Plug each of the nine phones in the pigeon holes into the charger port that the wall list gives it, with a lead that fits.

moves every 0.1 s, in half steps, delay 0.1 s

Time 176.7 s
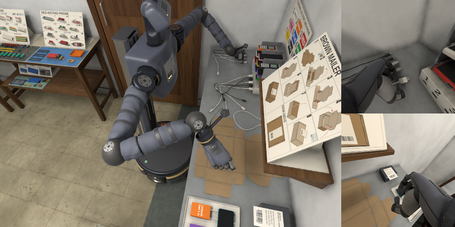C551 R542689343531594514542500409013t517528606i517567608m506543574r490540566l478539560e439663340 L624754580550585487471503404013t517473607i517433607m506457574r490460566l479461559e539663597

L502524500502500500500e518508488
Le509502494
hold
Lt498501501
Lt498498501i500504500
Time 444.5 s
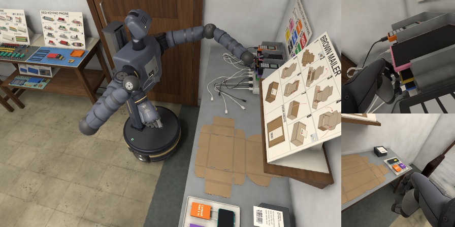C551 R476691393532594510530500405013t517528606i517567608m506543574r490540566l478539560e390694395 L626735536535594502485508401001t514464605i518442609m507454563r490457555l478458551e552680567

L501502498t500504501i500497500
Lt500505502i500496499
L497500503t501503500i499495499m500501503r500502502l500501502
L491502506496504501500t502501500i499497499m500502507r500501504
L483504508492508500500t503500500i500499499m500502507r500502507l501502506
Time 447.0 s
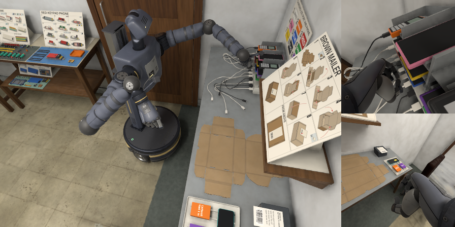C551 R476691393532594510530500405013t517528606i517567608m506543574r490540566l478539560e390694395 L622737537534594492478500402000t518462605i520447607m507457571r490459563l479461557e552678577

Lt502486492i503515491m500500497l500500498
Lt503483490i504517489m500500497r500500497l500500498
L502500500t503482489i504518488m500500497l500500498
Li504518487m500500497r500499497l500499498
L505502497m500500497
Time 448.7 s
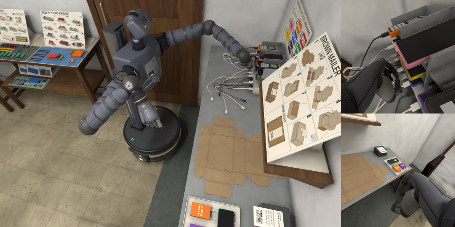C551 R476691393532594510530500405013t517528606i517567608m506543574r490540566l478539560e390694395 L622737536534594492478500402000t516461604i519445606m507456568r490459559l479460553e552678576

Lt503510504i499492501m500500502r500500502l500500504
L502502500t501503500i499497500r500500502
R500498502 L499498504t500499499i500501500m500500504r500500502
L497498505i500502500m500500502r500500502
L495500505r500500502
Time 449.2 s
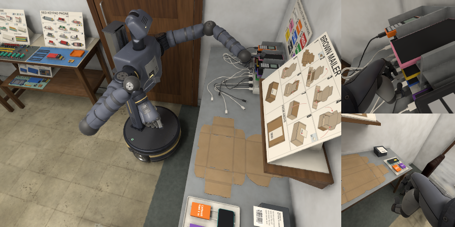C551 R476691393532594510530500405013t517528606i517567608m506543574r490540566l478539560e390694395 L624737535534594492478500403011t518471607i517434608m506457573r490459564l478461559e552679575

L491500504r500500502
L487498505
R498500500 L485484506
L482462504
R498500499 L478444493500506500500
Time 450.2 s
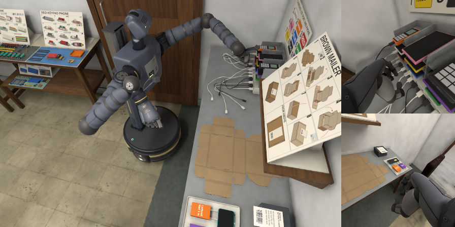C551 R476691393532594510530500405013t517528606i517567608m506543574r490540566l478539560e389693395 L613723531531594486460500408009t518470607i518436608m506457574r490460566l479461559e549669583

L469492454500538500500
L467492454500538500500
L463494455499538502500
L459498456500538502500
L455504457500536502500
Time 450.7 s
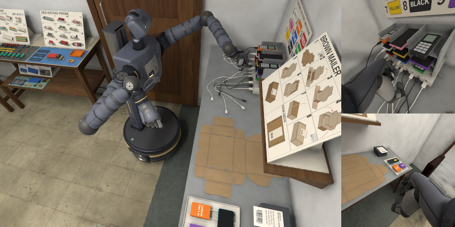C551 R476691393532594510530500405013t517528606i517567608m506543574r490540566l478539560e389693395 L603721518524594476431500428009t518470607i518436608m506457574r490460566l479461559e548667586

L451510456500536502500
L445514458502538501500
L443514460502538501500
L443514460502538501500
L443516460502538501500e499496496
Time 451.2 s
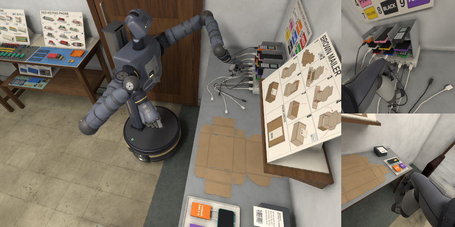C551 R476691393532594510530500405013t517528606i517567608m506543574r490540566l478539560e389693395 L589724506514595472410500456009t518470607i518436608m506457574r490460566l479461559e547668588

L441518458502536501500
L441518460504536501500
L445528468504536501500
L452544480502532501500
L460560497502526501500
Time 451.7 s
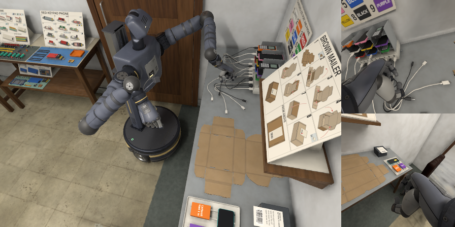C551 R476691393532594510530500405013t517528606i517567608m506543574r490540566l478539560e389693395 L573730496504596472401501489009t518470607i518436608m506457574r490460566l479461559e548668586

L472566511502520501500
L479564517502516500500
L483556516500512500500
L488540511500508500500
L495518505
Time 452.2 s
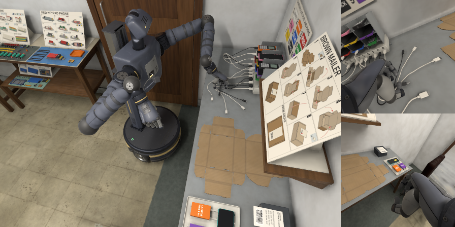C551 R476691393532594510530500405013t517528606i517567608m506543574r490540566l478539560e389693395 L565746498498596474400500508009t518470607i518436608m506457574r490460566l479461559e550676589

hold
hold
L502518501500492502500
L506538501500484502500e507510478
L506544501500486500500
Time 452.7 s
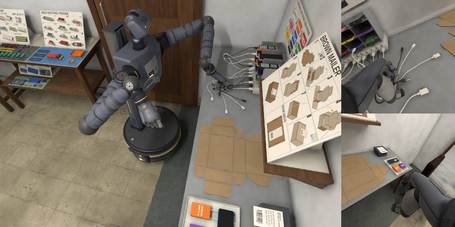C551 R476691393532594510530500405013t517528606i517567608m506543574r490540566l478539560e389693395 L565749498498597474400500507009t518470607i518436608m506457574r490460566l479461559e550678589

L504536499500494500500
L500522500
hold
Li500501500
hold
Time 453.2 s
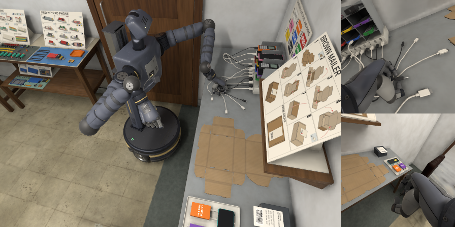C551 R476691393532594510530500405013t517528606i517567608m506543574r490540566l478539560e390694395 L566757498499597474400499501009t518470607i518436608m506457574r490460566l479461559e551681586

Lt500497500i501505500
Lt500496500
Lt500496500i501505500
Li501505500
Lt500498500i500505500
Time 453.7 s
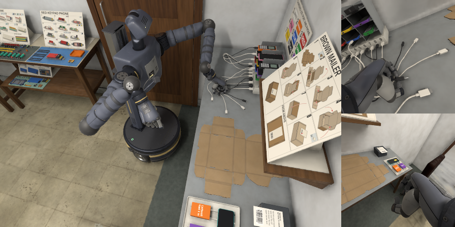C551 R476691393532594510530500405013t517528606i517567608m506543574r490540566l478539560e390694395 L566757498499597474400499501003t518466607i518440608m506457574r490460566l479461559e551681586

Li500506500
Lt500499498i500504498
Lt501490494i502511493m500500498r500500498l500500498
Lt502482489i504517488m500500497r500500497l501500497
Lt502481489i504518488m500500497
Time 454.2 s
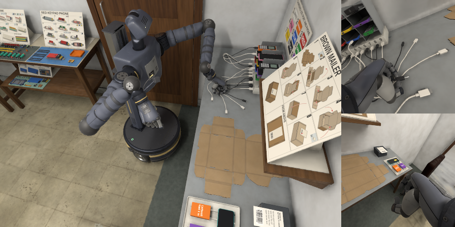C551 R476691393532594510530500405013t517528606i517567608m506543574r490540566l478539560e390694395 L566757498499597474400499501000t518465606i519444608m506457573r490460566l478461559e551681586

Lm500500497r500500497l501499497
Lm500500497r500500497
Li504518488m500500497l500500498
Lm500500497r500500497l500500498
hold
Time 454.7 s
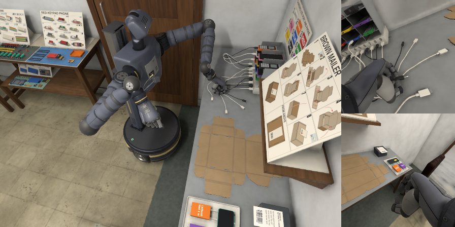C551 R476691393532594510530500405013t517528606i517567608m506543574r490540566l478539560e390694395 L566757498499597474400499501000t517463605i519445607m506456568r490460561l479460555e551681586

Lm500500497r500499497l500499498
L500498500
L500480500
L500460500m500499498r500499499l500499499
L500452500
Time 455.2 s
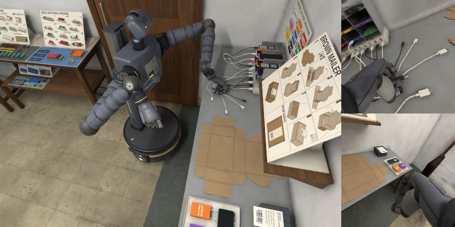C551 R476691393532594510530500405013t517528606i517567608m506543574r490540566l478539560e390694395 L566756498499597474400499501000t517463605i519445607m506456565r490459557l479459552e551680586

L499458502
L500476500m500499499r499499499
L500492500
hold
hold
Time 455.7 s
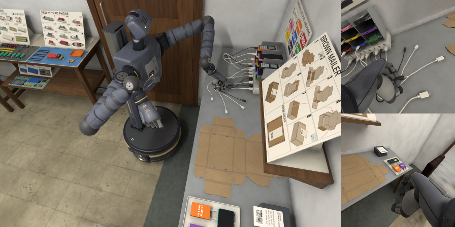C551 R476691393532594510530500405013t517528606i517567608m506543574r490540566l478539560e390694395 L566747498499597474400499501000t517463605i519445607m506455562r490458556l478458551e550676588

L501486506500488500500
L504470509498478499500
L503460512498474499500
L503458514498472499500
L506458515498470499500
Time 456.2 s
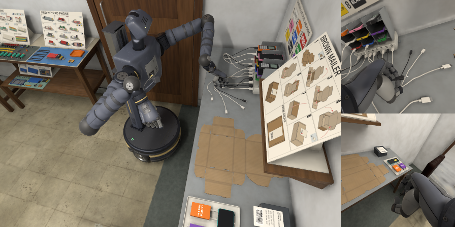C551 R476691393532594510530500405013t517528606i517567608m506543574r490540566l478539560e390694395 L566741500504596473401500485000t517463605i519445607m506455562r490458556l478458551e549674587

L507462513498470499500
L511468512498470499500e497480488
L513476513498472500500e495478489
L518482514498472500500e497486488
L520486514500472500500
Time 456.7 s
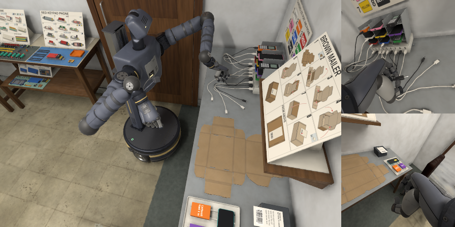C551 R476691393532594510530500405013t517528606i517567608m506543574r490540566l478539560e390693395 L570732504512595472409500459000t517463605i519445607m506455562r490458556l478458551e548668585

L522488513500472500500
L522488513500472498500
L522488513500472498500
L522488513500474498500
L522490513498474499500
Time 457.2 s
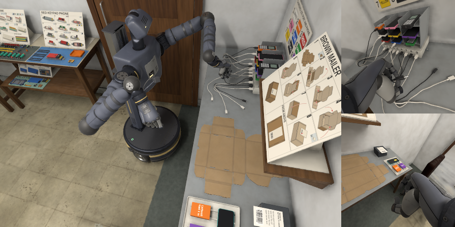C551 R476691393532594510530500405013t517528606i517567608m506543574r490540566l478539560e390693395 L576729508520595476423500436000t517463605i519445607m506455562r490458556l478458551e548667582

L522490513498472499500
L523492511500472500500
L523494511500474500500
L525498509500476500500
L525500509500476500500
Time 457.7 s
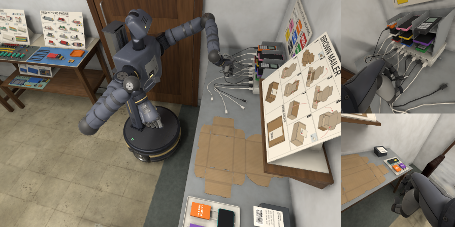C551 R476691393532594510530500405013t517528606i517567608m506543574r490540566l478539560e390693395 L582727511526595481441500419000t517463605i519445607m506455562r490458556l478458551e548667578

L527504508502478500500
L526506506500480500500
L528508506500480500500
L528508506500480500500
L528510506500480502500
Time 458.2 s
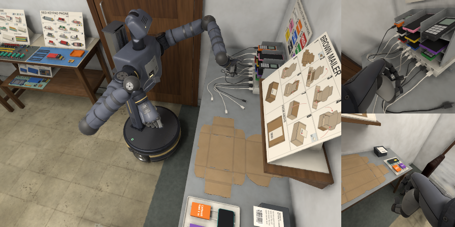C551 R476691393532594510530500405013t517528606i517567608m506543574r490540566l478539560e390693395 L590728513529595487458500409000t517463605i519445607m506455562r490458556l478458551e549669574

L528510506500480502500
L528510506500480500500
L528510504500480500500
L528510506500480502500
L530510505500482502500
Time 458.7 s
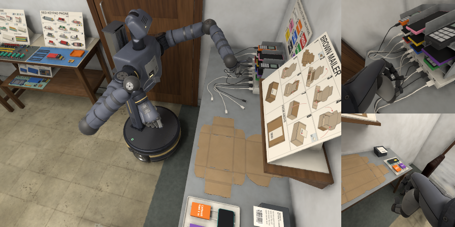C551 R476691393532594510530500405013t517528606i517567608m506543574r490540566l478539560e390693395 L597731515529595492476500403000t517463605i519445607m506455562r490458556l478458551e550672568

L535512502500484500500
L539514499500484500500
L540514497500488500500
L540514495500494500500
L540510495
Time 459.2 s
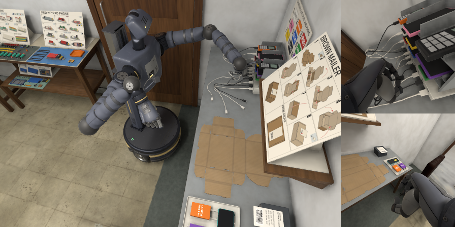C551 R476691393532594510530500405013t517528606i517567608m506543574r490540566l478539560e390693395 L607734515529596497490500401000t517463605i519445607m506455562r490458556l478458551e551677560

L534508494
L519506495
hold
hold
hold
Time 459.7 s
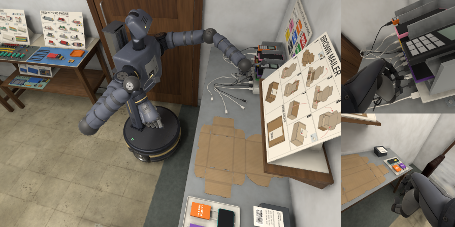C551 R476691393532594510530500405013t517528606i517567608m506543574r490540566l478539560e390693395 L613736514529596497490500400000t517463605i519445607m506455562r490458556l478458551e551680554

L502498500
L508498498
L514498497
L512500497
L508500498
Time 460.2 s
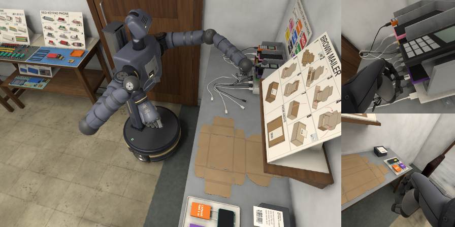C551 R476691393532594510530500405013t517528606i517567608m506543574r490540566l478539560e390693395 L615736513529596497490499401000t517463605i519445607m506455562r490458556l478458551e550680553

L506500499
hold
L504498499
L504498499
L502500500
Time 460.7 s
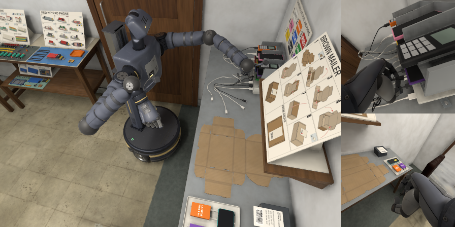C551 R476691393532594510530500405013t517528606i517567608m506543574r490540566l478539560e390693395 L616736513529596497490500400000t517463605i519445607m506455562r490458556l478458551e550681551

hold
hold
L502500500
L503498497
L505500497
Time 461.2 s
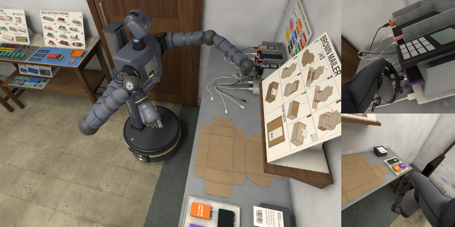C551 R476691393532594510530500405013t517528606i517567608m506543574r490540566l478539560e390693395 L616736513529596497490499400000t517463605i519445607m506455562r490458556l478458551e550681551

L510502498
L514502497
L513502495
L513502495
L513504495
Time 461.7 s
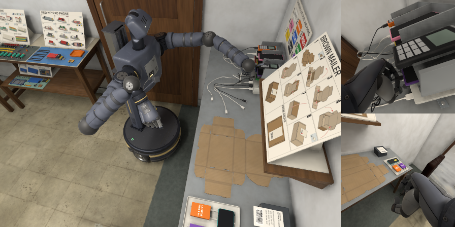C551 R476691393532594510530500405013t517528606i517567608m506543574r490540566l478539560e390693395 L618736512529596497490499400000t516462604i519444608m506455562r490458556l478458551e549682549

L514502497
L514502497
L512502497t505485493i504520486
hold
hold
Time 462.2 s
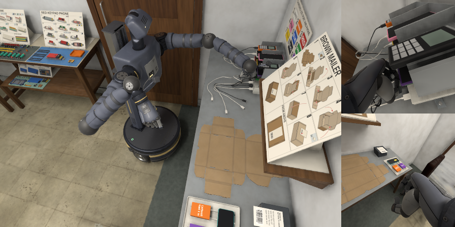C551 R476691393532594510530500405013t517528606i517567608m506543574r490540566l478539560e390693395 L620736511529596497490499400000t515461603i519444609m506455562r490458556l478458551e549684546

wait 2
Lt504489495i503515490
Lt501497499i501505498
Lt500501500i500499500
Lt500502501i500498500
Lt501503501i500497499
Lt501504501i500496499m500500501r500500501
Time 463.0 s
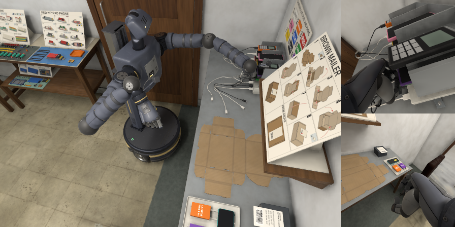C551 R476691393532594510530500405013t517528606i517567608m506543574r490540566l478539560e390693395 L620736511530595496490499400000t515463604i519442610m506455562r490458556l478458551e549684546

Lt501508501i499493498m500501505r500501504l500502504
Lt501506501i499495499m500501506l500501503
Lt501503501m500500506r501503504l501503504
Lm500500506r500501505l501501504
Lt501499500m500501505l501501504
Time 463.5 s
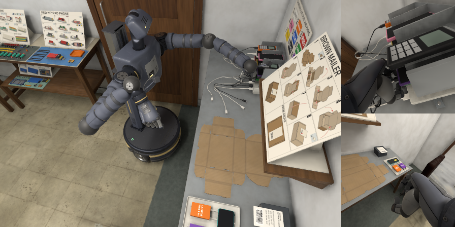C551 R476691393532594510530500405013t517528606i517567608m506543574r490540566l478539560e390693395 L621736511529595497490499401011t516471606i518435608m506456568r490459560l478460555e549684545

Lt501500500i500501500m500501504r500499503
L497498503r500500502
L491496504l500500501
L486486503
L482458504
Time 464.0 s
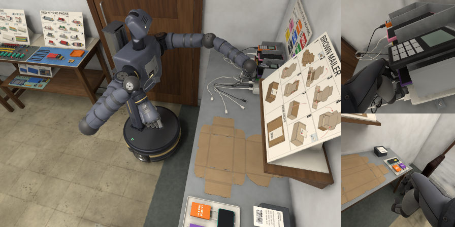C551 R476691393532594510530500405013t517528606i517567608m506543574r490540566l478539560e390693395 L620736512529596497490500401010t517471606i518436608m506457574r490460565l479461559e549683547

L480430503500502500500
L476408493500508500500
L472406484500516500500
L469428472500526500500
L465460465500534500500
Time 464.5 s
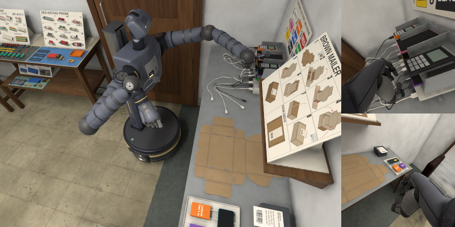C551 R476691393532594510530500405013t517528606i517567608m506543574r490540566l478539560e390693395 L614718510530595495484499401010t517471606i518436608m506457574r490460566l478461559e548672552

L464494461500538500500
L466516461500538500500
L466528461500538500500
L464528461500538500500
L464528459500538500500
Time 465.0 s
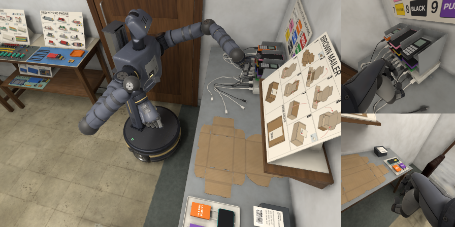C551 R476691393532594510530500405013t517528606i517567608m506543574r490540566l478539560e390693395 L604716500527595485452500412010t517471606i518436608m506457574r490460566l478461559e548667558

L464530459500538500500e501498512
L464530461500538500500
L464528461498538500500
L464530459498538500500
L466530461498538499500
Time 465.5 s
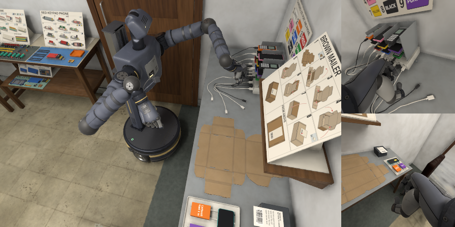C551 R476691393532594510530500405013t517528606i517567608m506543574r490540566l478539560e389693395 L594724489520595477424500435010t517471606i518436608m506457574r490460566l478461559e548668561

L466530461500540500500
L464528461500538500500
L464528459498538500500
L464530459498538500500
L466530461498538500500
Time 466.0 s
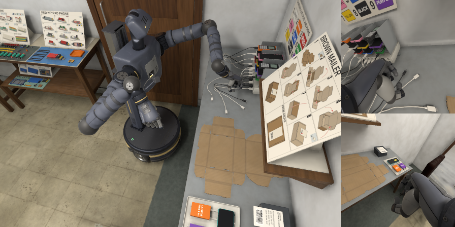C551 R476691393532594510530500405013t517528606i517567608m506543574r490540566l478539560e389693395 L584732477511595471406500466010t517471606i518436608m506457574r490460566l478461559e550671562

L466532459498538500500
L466538459498538500500
L466544461500536500500
L472546470500530498500
L478542478498522500500
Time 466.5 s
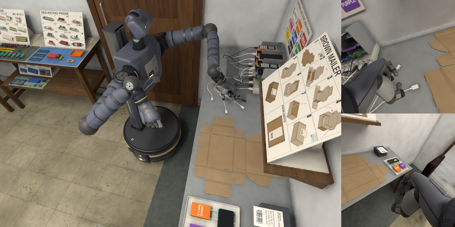C551 R476691393532594510530500405013t517528606i517567608m506543574r490540566l478539560e389693395 L574742466500595468400500501010t517471606i518436608m506457574r490460566l478461559e551676560

L489524488498512500500
L497506497
hold
hold
L497524488500492500500
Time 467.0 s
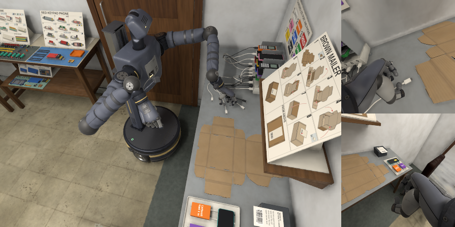C551 R476691393532594510530500405013t517528606i517567608m506543574r490540566l478539560e389693395 L571747463497595468401500511010t517471606i518436608m506457574r490460566l478461559e551680560

L494546477498484500500
L493552477498488500500
L497542488500494500500e496516476
L500524498e497504488
L500506502500498500500e499500496
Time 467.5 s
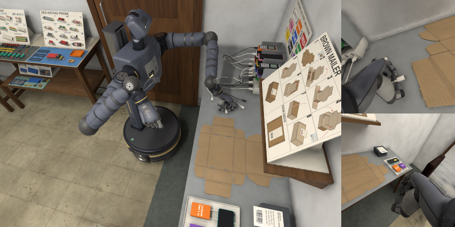C551 R476691393532594510530500405013t517528606i517567608m506543574r490540566l478539560e390693395 L570757459499594467400500503010t517471606i518436608m506457574r490460566l478461559e551685552

Lt500500501e500502500
hold
Li499499501
L500506500t499497501i500503501
L500508500501500498500t499496501i500504501
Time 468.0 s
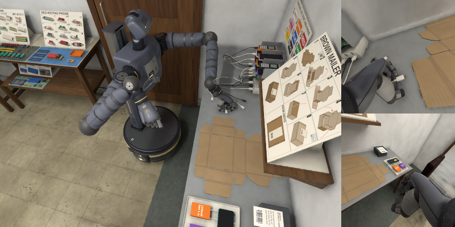C551 R476691393532594510530500405013t517528606i517567608m506543574r490540566l478539560e390694395 L570757459499594467400500503009t518470606i518436607m506457574r490460566l478461559e551685552

L500508500501500496500i501505500
L500508502t500497500i501505500
Li501505500
Lt500498501i500503500
Lt500496498i501506497m500500499r500500499l501499499
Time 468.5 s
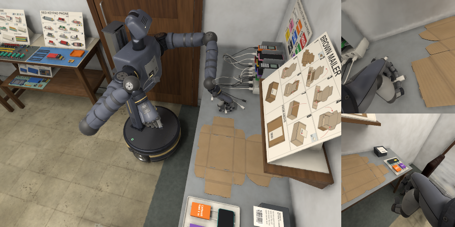C551 R476691393532594510530500405013t517528606i517567608m506543574r490540566l478539560e390694395 L570757459501594467400502503003t518467606i519442608m506457574r490460566l478461559e551685551

Lt501488494i502512492m500500497r500500497l501499498
L500508502498500499500t502482490i504517488l501500497
L500508502487500499500m500500497r500500497l501500497
L500510502478500501500t502481489i504519488m500500497r500500497
L500510502472502503500m500500497r500500497l500500498
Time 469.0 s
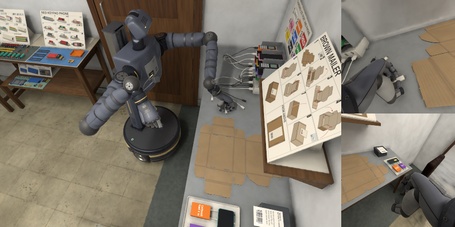C551 R476691393532594510530500405013t517528606i517567608m506543574r490540566l478539560e390694395 L570757459502592461400503502002t518466606i518443608m506456570r490460562l479461556e551685553

L500512502471502501500m500500497r500500497l500500498
L500512500478500501500
L500510500484500502500t501481489m500500497r500499497l500499498
L500496500497500503500
L500482498509500504500m500500497l500499498
